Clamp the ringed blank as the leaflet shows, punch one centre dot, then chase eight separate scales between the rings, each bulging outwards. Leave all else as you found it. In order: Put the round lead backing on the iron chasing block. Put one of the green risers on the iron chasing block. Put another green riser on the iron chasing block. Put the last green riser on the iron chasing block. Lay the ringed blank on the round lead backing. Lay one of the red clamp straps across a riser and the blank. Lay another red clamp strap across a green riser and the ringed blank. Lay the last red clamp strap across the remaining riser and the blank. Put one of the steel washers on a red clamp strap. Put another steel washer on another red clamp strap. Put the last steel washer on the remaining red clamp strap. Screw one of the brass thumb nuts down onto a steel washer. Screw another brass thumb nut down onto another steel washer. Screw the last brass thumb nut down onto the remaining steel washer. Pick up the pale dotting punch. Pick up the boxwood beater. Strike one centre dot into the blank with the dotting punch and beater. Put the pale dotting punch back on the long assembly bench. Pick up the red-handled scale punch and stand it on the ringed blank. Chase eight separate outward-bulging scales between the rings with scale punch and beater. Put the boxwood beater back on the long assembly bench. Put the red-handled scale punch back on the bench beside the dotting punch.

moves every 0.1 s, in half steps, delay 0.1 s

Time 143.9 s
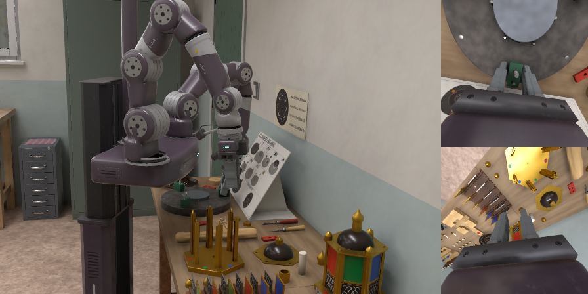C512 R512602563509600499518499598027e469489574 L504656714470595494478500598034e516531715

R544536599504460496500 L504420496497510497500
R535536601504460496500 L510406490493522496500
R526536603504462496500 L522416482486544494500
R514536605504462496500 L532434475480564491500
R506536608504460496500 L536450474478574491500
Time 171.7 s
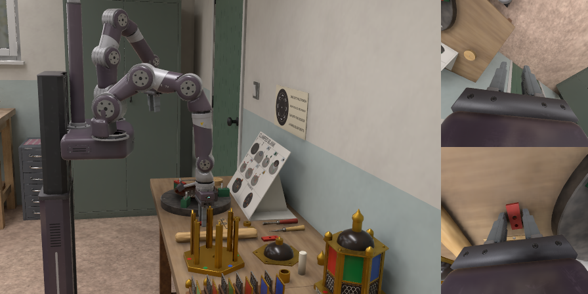C512 R487668655500600500473500596035e472542656 L423586804507600506434500575034e387483758

R497498500500500500465
hold
hold
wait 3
R499472501501502499500
R497448503501510499500
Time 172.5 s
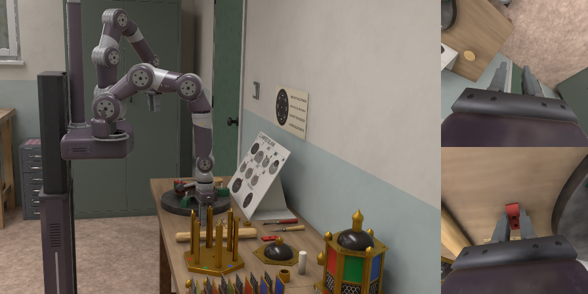C512 R487666656500600500473500596024e472540656 L423586804507600506434500575034e387483758

R487442510500534500500
R477446519500560500500
R471454525501576501500
R471464525501578501500
R472468523501578501500
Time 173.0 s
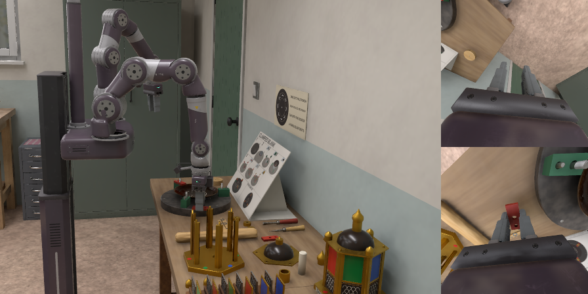C512 R482654660500600500519500598024e467529659 L423586804507600506434500575034e387483758

R472468523500578500500
R471468525501580499500
R471468525503580500500
R471468525501578501500
R474468525501578501500
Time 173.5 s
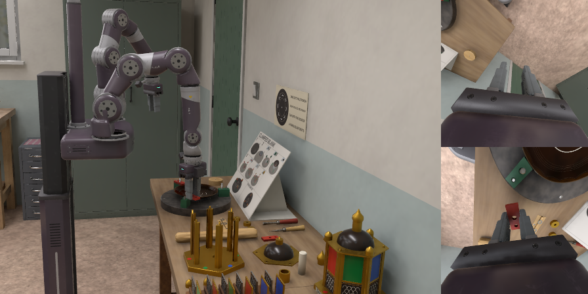C512 R474644667500600500584500554024e461518665 L423586804507600506434500575034e388483758

R474470525500578500500e478470521
R472470523500578500500
R472468523500576500500
R475472521501570501500
R481478515501554501500
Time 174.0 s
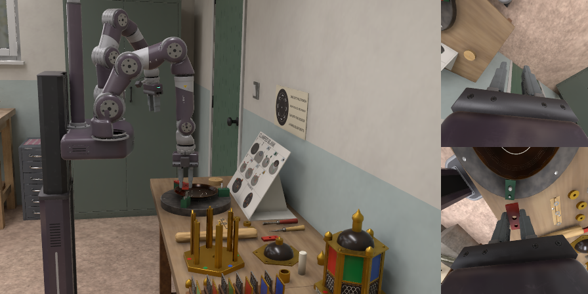C512 R468637673500600500600500493024e457511670 L423586804507600506434500575034e388483758

R487484510500536500500
R493490504500520500500e491494505
Re493500501 Le500498500
hold
hold
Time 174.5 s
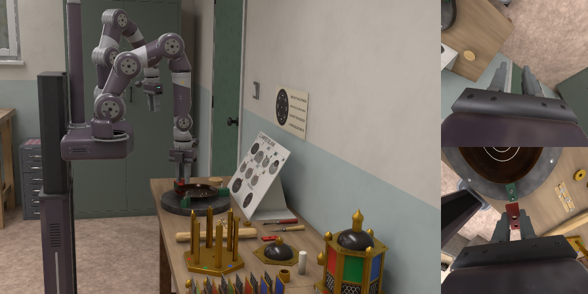C512 R466634675500600500595500469024e454508671 L423586804507600506434500575034e388483759

R502512517
R510524534
R512532541e531530542 Le500502500
R513530540e526528542
R508526526e519526529
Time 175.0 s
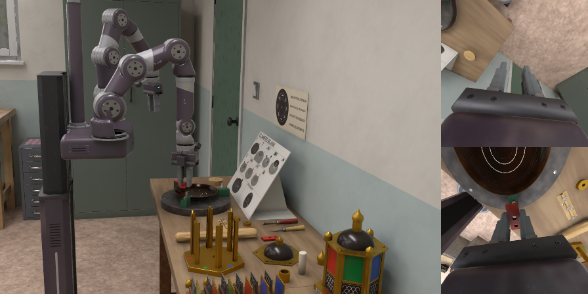C512 R468641683500600500595500469024e460514679 L423586804507600506434500575034e388483758

R503522511e518522516 Le503498503
R501518501
R499516499
R499512499
R499510499
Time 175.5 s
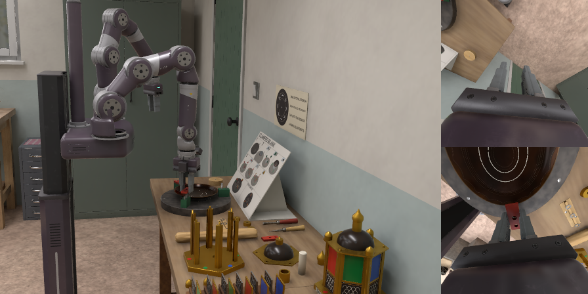C512 R469646684500600500595500469024e463519682 L423586804507600506434500575034e388483759

R500508500
hold
hold
R500498500
R500500500
R500508500
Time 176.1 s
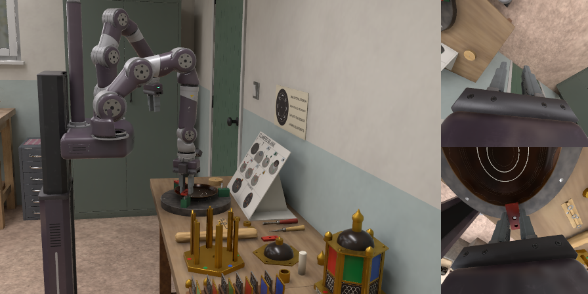C512 R469648684500600500595500470024e464521682 L423586804507600506434500575034e388483759

R500516500
R500518500
R500514500500500500510
R499508501
hold
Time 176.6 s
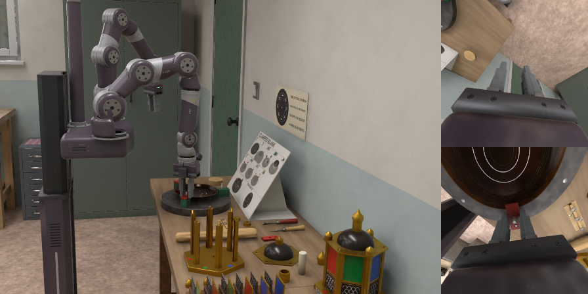C512 R469652684500600500595500470034e465524683 L423586804507600506434500575034e388483759

hold
R497494497
R499476496
R502454493500502500500
R511442473500512500500
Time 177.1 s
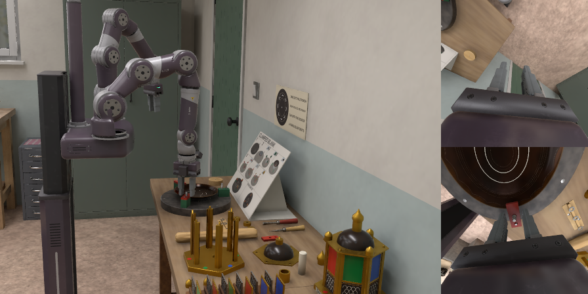C512 R469647684500600500595500469034e463520681 L423586804507600506434500575034e388483759

R523442448500524500500e473452440 Le500502500
R535458426500534500500e484468427
R542474413500542500500
R545488408500544500500
R546496406500542500500
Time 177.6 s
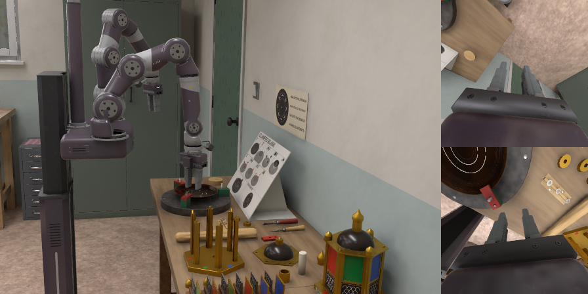C512 R478637665500600501581500441034e461512663 L423586804507600506434500575034e388483759

R545500405499544501500
R544500406497544500500
R545500405497542500500
R544498406499542499500
R542498411499542499500
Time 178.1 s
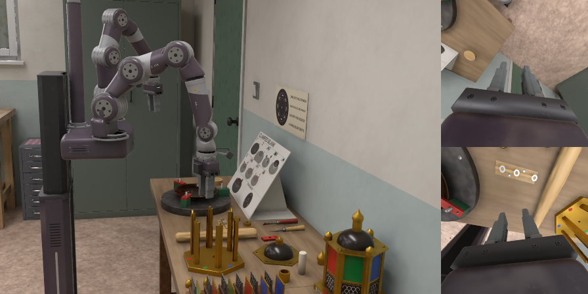C512 R491637641500600501552501415034e464516646 L423586804507600506434500575034e388483759

R539500419497538500500
R531500434497530500500
R521500455499520499500
R509498478499510499500
hold
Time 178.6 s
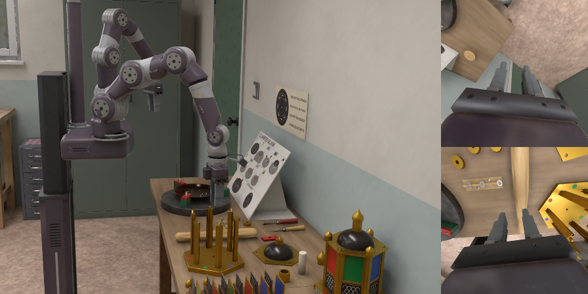C512 R498638626500600500531500405034e465519637 L423586803507600506434500575034e388483759

hold
R499498501500500500500
hold
hold
B500499500
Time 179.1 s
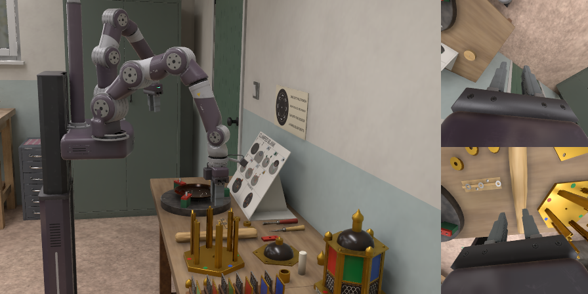C512 R498637626500600500530500405034e465519637 L423586803507600506434500575034e388483759

B500492498
B500481496
B500475496
B500481497
B503492498
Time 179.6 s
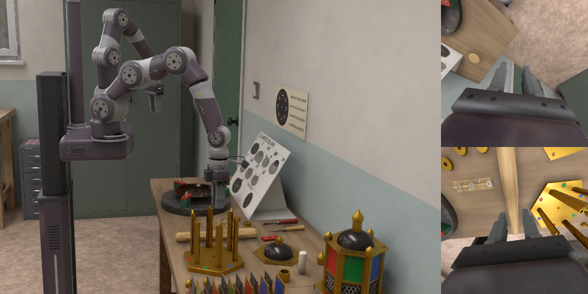C512 R500638616500600500529500404034e466520628 L426586794507600506435500576034e390483750

L495502510500498500500 B513499499
B527500500
B540499501
B549498500
B556497500
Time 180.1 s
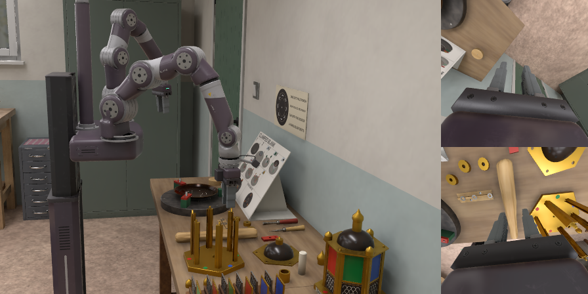C512 R514637620500600500529500404034e482520631 L441586798507600506434500575034e406483753

B557497500
B554497500
B548498500
B537499500
B526499500
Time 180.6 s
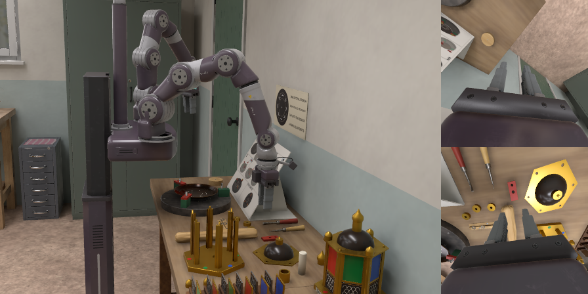C512 R542638624500600500529500404034e508519635 L469586802507600506434500575034e432483757

B512499500
hold
hold
hold
hold
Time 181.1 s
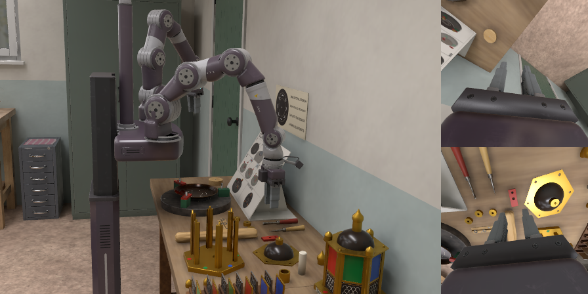C512 R544637624500600500529500404034e511519636 L470586802507600507434500575034e435483757

hold
hold
hold
hold
R496514498
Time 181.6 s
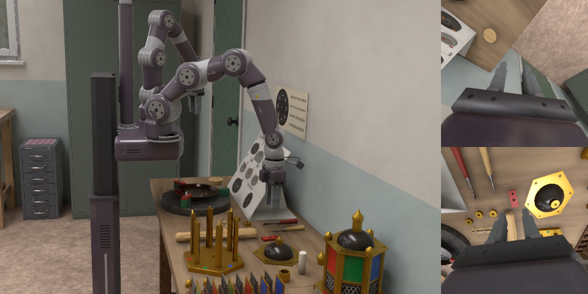C512 R545638624500600500529500404034e511519636 L471586802507600506434500575034e435483758

R496530498
R497534500
R497528500
R496516498
hold
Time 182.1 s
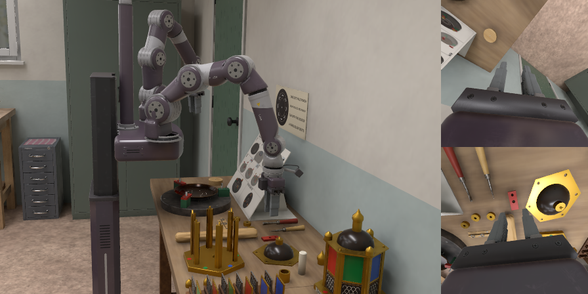C512 R544645624500600500529500404034e514525634 L471586802507600507434500575034e435483758

hold
hold
R500516503
R500538503
R498558504
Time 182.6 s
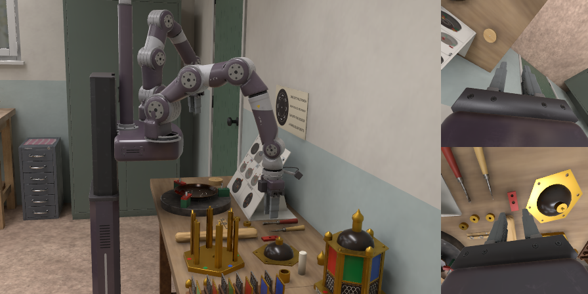C512 R544649624500600500529500404034e516528634 L471586802507600506434500575034e435483758

R500568506
R498564504
R499554501
R499542501
R499532501
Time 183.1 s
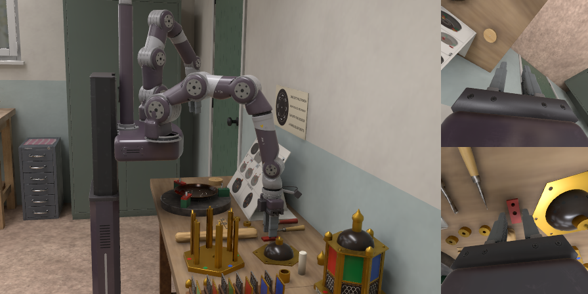C512 R544665625500600500529500404034e520542633 L471586802507600507434500575034e435483758

R499516501
R496504501
hold
R497498500500500500466
hold
